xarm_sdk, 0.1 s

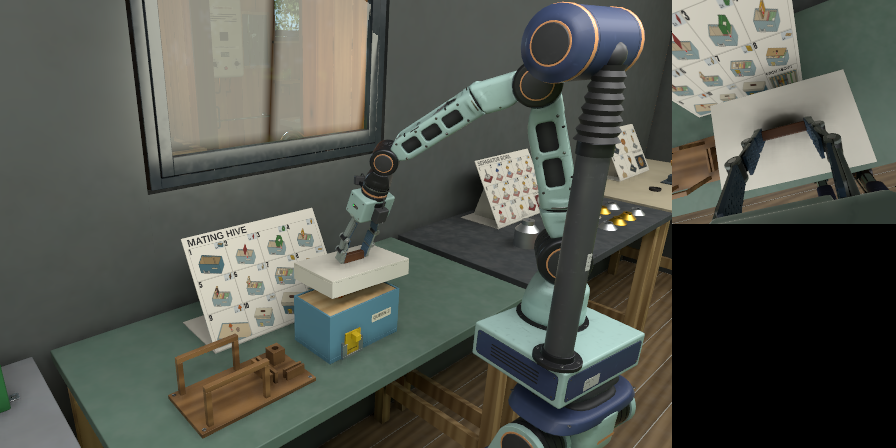R 452 243 236, 34 6 -94, 11 -99 -3, 69. Base. Camera -566 950 760, 79 -51 -34, -54 -84 1
arm.set_servo_cartesian([451.5, 242.6, 235.8, -178.4, -20.3, 5.6])
arm.set_gripper_position(427)
base.move(0.0, 0.0, 0.0)

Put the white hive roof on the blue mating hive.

arm.set_servo_cartesian([442.7, 260.9, 231.3, -178.5, -20.5, 7.4])
arm.set_gripper_position(365)
